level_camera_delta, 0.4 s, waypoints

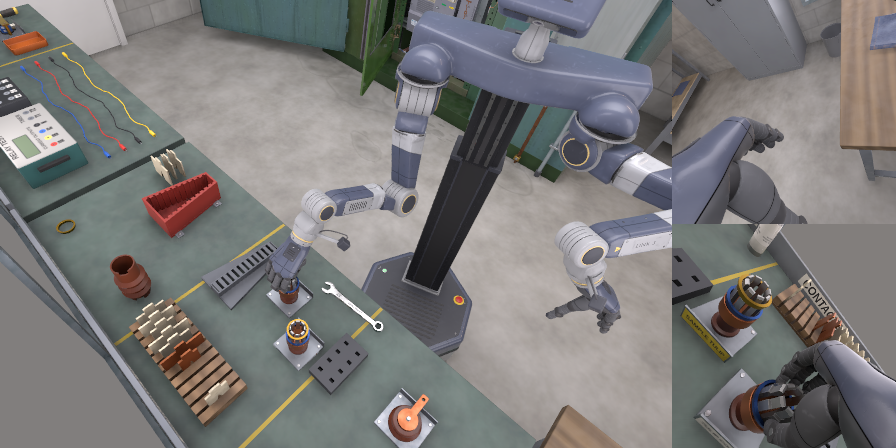R -69 954 558, -11 99 5, -54 -2 -84, 38, tips 14 19 124, 21 71 125, 4 72 125, -12 65 122, -28 67 109. L 584 801 390, -9 99 -8, -98 -7 18, 96, tips 15 12 123, 21 -106 124, 4 -106 125, -13 -107 122, -28 -104 102. Base. Camera 1051, 5 78 62, 100 -6 0

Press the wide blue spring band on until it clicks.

R502520501501499499485t502514498i499492499m500493498r500500500l500500500 L499500499500500500500 B500500500
